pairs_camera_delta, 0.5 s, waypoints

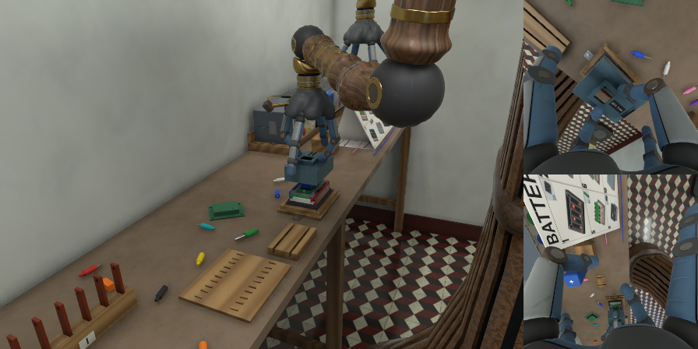R 340 -333 1356, 5 92 38, 18 37 -91, 63, tips 0 -42 173, 143 0 160, 0 41 173, -145 0 159. L 127 -52 1061, 5 92 39, -88 -14 45, 43, tips 0 31 177, 117 0 177, 0 -31 177, -116 0 177. Base. Camera 513, -5 -92 -39

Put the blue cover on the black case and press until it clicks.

R: position x=+0 y=+0 z=+0 grip=+1 thumb thumb_x=+0 thumb_y=+0 thumb_z=+0 index index_x=+3 index_y=+0 index_z=-3 middle middle_x=+0 middle_y=+0 middle_z=+0 ring ring_x=-1 ring_y=+0 ring_z=-2 | L: position x=+1 y=+30 z=+11 rotation rx=+0.1 ry=+0.0 rz=-1.2 grip=-14 thumb thumb_x=+0 thumb_y=-30 thumb_z=-18 index index_x=+0 index_y=+0 index_z=+0 middle middle_x=+0 middle_y=+44 middle_z=-29 ring ring_x=-1 ring_y=+0 ring_z=+0 | base forward=+0 left=+0 turn_left=+0.0
